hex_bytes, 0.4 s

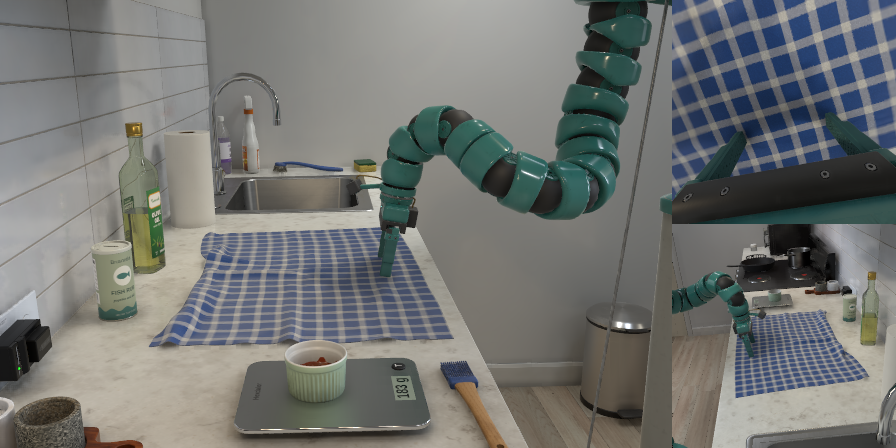R 87 398 1264, -18 98 1, 3 0 100, 110. Camera 1327, -1 25 97, 100 2 0

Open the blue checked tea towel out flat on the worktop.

7DD8007FA7FC806817000
